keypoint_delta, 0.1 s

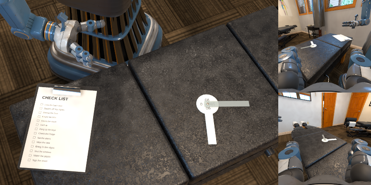R -126 877 659, 97 7 -21, -22 0 -98, 115, tips 0 -72 116, 15 70 117, -15 70 117. L 294 885 1022, -38 7 -92, -93 -3 38, 115, tips 0 72 116, 15 -71 117, -15 -71 117. Camera 1108, 2 88 48, 100 -2 0

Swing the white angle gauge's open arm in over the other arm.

R510500495501506499499507499
